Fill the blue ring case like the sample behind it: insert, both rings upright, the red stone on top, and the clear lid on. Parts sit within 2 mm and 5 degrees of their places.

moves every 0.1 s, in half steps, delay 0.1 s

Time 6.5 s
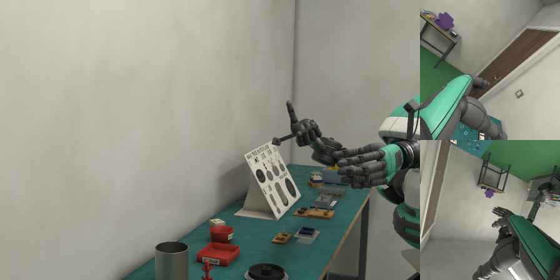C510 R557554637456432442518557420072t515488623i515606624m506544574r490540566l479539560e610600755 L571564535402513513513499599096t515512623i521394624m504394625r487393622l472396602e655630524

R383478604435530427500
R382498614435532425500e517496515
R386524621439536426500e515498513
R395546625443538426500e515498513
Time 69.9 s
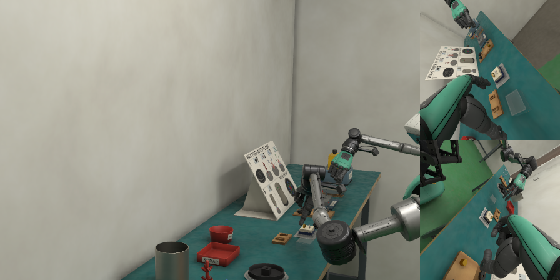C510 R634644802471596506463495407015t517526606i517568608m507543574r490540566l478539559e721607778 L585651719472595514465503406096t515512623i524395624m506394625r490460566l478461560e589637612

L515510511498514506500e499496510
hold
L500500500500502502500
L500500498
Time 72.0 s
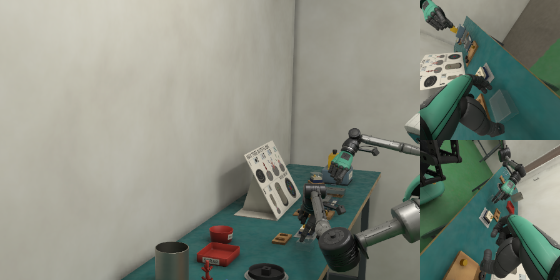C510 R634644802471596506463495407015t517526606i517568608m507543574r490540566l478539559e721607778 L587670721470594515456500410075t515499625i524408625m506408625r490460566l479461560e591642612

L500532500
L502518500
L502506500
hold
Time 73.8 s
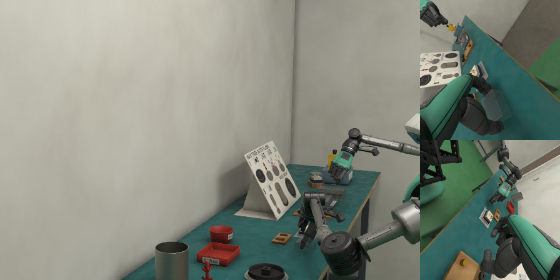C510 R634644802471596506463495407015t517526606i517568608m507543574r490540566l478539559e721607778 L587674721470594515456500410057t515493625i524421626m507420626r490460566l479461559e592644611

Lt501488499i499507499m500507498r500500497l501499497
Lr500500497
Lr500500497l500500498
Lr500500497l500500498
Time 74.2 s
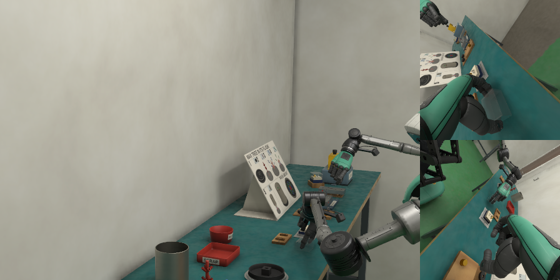C510 R634644802471596506463495407015t517526606i517568608m507543574r490540566l478539559e721607778 L587674721470594515456500410055t515492625i524421625m506421625r490460562l479460556e592644611

L500488500
L500468500r500499497l500499498
L502454504
L503452510
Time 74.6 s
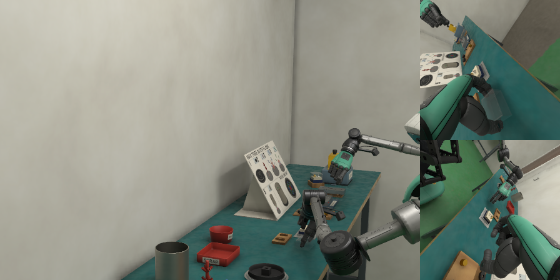C510 R634644802471596506463495407015t517526606i517568608m507543574r490540566l478539559e721607778 L587672721470594515456500410055t515492624i524422625m507421625r491460559l479460553e592643612

L508460533500498500500r499499499l500499499
L514470559498496498500
L522476586498494498500
L527480602498492498500r500499499l500499499
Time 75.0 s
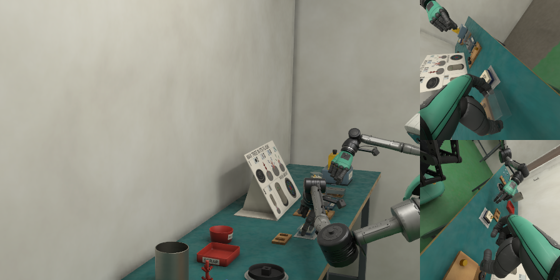C510 R634644802471596506463495407015t517526606i517568608m507543574r490540566l478539559e721607778 L589663728471594514457500410055t515492624i524422625m507421625r490459557l478459552e591640620

L529480606498492498500
L527480602498492498500
L522486586500492498500
L516496561e522470556
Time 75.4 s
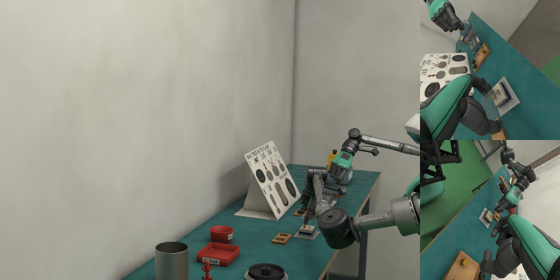C510 R634644802471596506463495407015t517526606i517568608m507543574r490540566l478539559e721607778 L594659748472595510462499407055t515492624i524422625m507421625r490458556l478458551e596634641

L508502535500496500500e510476529
L501502514e501486510
L500500502502500500500
L500498500
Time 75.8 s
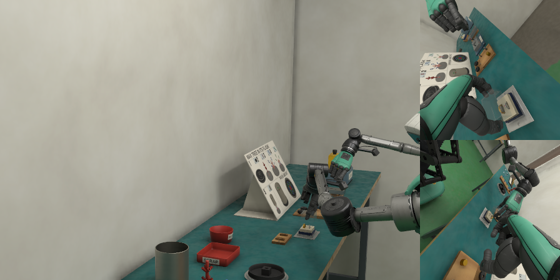C510 R634644802471596506463495407015t517526606i517568608m507543574r490540566l478539559e721608778 L596659757472596509465498406055t515492624i524422625m507421625r490458556l478458551e599629649

hold
hold
hold
L488506505e498490502
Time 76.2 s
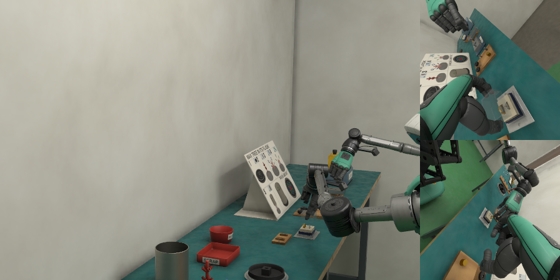C510 R634644802471596506463495407015t517526606i517568608m507543574r490540566l478539559e721608778 L596659757472596510465499406055t515492624i524422625m507421625r490458556l478458551e599630649

L475514510502502502500e498482504
L471516514502504502500e498478504
L477516512502504502500e498480506
L485518507i500506499m499505499r500499500e498488502
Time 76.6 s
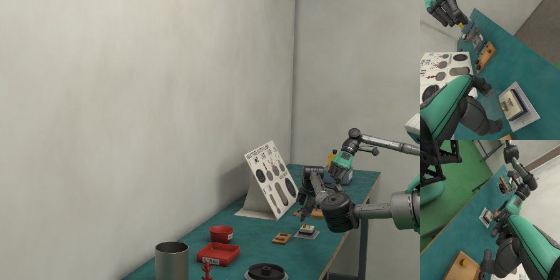C510 R634644802471596506463495407015t517526606i517568608m507543574r490540566l478539559e721607778 L592662760471595511463500407055t515492624i524422625m507421625r490458556l478458551e599627650

L494520502e498496498
L498512500e500500500
Le498500498
hold
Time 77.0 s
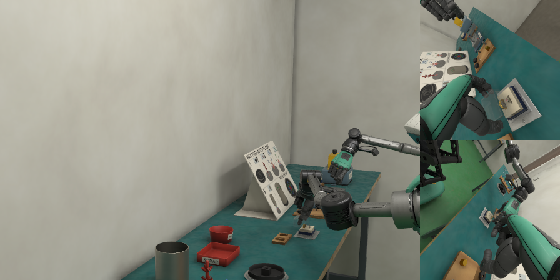C510 R634644802471596506463495407015t517526606i517568608m507543574r490540566l478539559e721607778 L590665760471595511463500407055t515492624i524422625m506421625r490457556l478458551e598625650

hold
hold
hold
L504500498
L506500498
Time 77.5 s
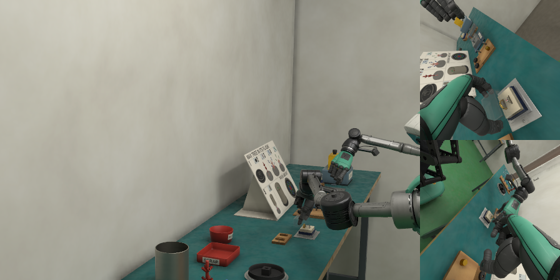C510 R634644802471596506463495407015t517526606i517568608m507543574r490540566l478539559e721608778 L591665760471595512463500407055t515492624i524422625m506421625r490457556l478458551e598625650

L506502496
L504500496
hold
L502498498
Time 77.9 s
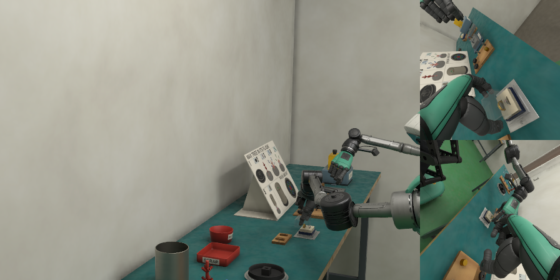C510 R634644802471596506463495407015t517526606i517568608m507543574r490540566l478539559e721608778 L592665760471595512463500407055t515492624i524422625m506421625r490457556l478458551e598625650

hold
hold
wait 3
L498492502
L498486502
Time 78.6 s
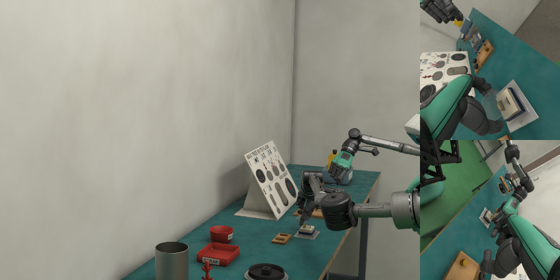C510 R634644802471596506463495407015t517526606i517568608m507543574r490540566l478539559e721608778 L592665760471595512463500407055t515492624i524422625m506421625r490457556l478458551e598625649

L510484495
L525488488502500502500
L529498486
L523510489
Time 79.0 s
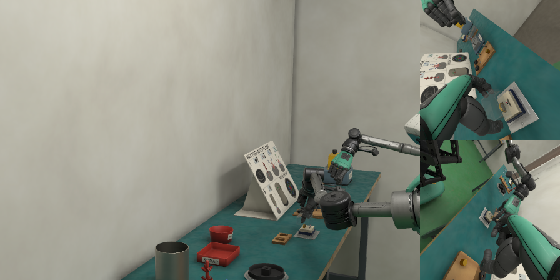C510 R634644802471596506463495407015t517526606i517568608m507543574r490540566l478539559e721608778 L594663759470595512463500407055t515492624i524422625m506421625r490457556l478458551e597625648

L512510495
L504504498
hold
hold
